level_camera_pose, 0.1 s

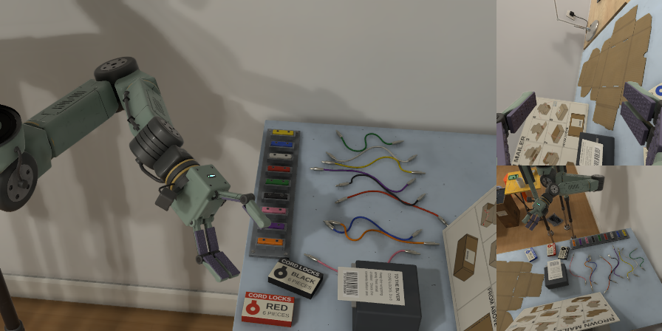R -3 777 730, 61 25 -75, -47 88 -9, 105. Base. Camera 1015, 0 64 77, 100 0 0
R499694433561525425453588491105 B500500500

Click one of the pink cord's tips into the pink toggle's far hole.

R505693432573518434483598507065
